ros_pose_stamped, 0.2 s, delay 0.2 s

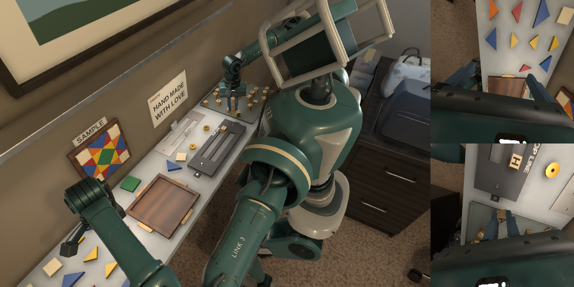R 366 -226 77, -6 -1 -100, 85 52 -6, 17. L 335 484 164, 1 0 -100, 99 -16 1, 110. Base. Camera -19 585 802, 35 -59 -73, -87 -50 -1
right_pose: {position: {x: 0.3657, y: -0.2259, z: 0.0773}, orientation: {x: -0.491, y: -0.870, z: 0.019, w: 0.025}}
right_gripper: {position: 0.0170}
left_pose: {position: {x: 0.3352, y: 0.4839, z: 0.1643}, orientation: {x: 0.762, y: 0.648, z: 0.004, w: 0.002}}
left_gripper: {position: 0.1100}
base: {forward: 0.0000, left: 0.0000, turn_left: 0.000}

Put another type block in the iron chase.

right_pose: {position: {x: 0.3595, y: -0.1308, z: 0.0732}, orientation: {x: -0.663, y: -0.747, z: 0.035, w: 0.041}}
right_gripper: {position: 0.0090}
left_pose: {position: {x: 0.3352, y: 0.4841, z: 0.1642}, orientation: {x: 0.762, y: 0.648, z: 0.004, w: 0.002}}
base: {forward: -0.0001, left: 0.0000, turn_left: 0.000}
